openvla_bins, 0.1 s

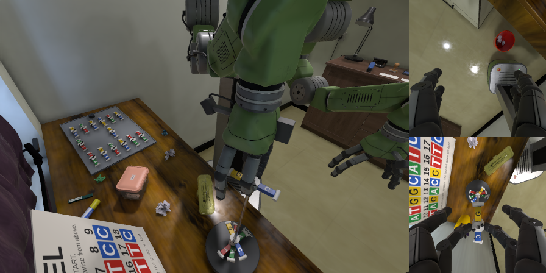R 73 73 343, 1 80 60, 55 -51 66, 92, tips 18 -55 146, 18 53 149, -18 18 146, -18 -17 146. L 467 113 558, -3 78 63, -96 -19 19, 126, tips 18 74 147, 18 -74 147, -18 -74 147, -18 74 147. Base. Camera 579, 3 -78 -63

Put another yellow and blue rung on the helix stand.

128 132 131 126 130 125 188 128 128 128 128 128 128 128 128 128 128 128 128 128 128 128 128 128 128 255 128 128 128 128 128 128 128 128 128 128 128 128 128 128 128
